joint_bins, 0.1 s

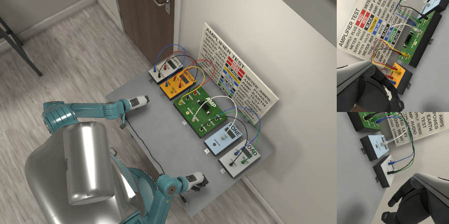R joints -3 13 -29 136 -37 -91 13, 373 -234 102, 13 -48 -87, 99 0 14, 6, tips 15 32 124, 15 62 125, 6 44 74. L joints -9 40 -19 139 -10 -67 28, 395 264 101, 33 25 -91, -93 23 -28, 6, tips 15 -32 124, 15 -62 125, 7 -43 74. Torso joints 340. Base. Camera 183 -246 1348, 21 29 -93, 81 -59 0

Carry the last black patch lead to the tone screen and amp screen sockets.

128 126 122 124 119 124 126 15 128 128 128 128 128 128 128 128 128 131 121 120 127 114 113 122 17 128 128 128 128 128 128 128 128 128 128 128 128 128
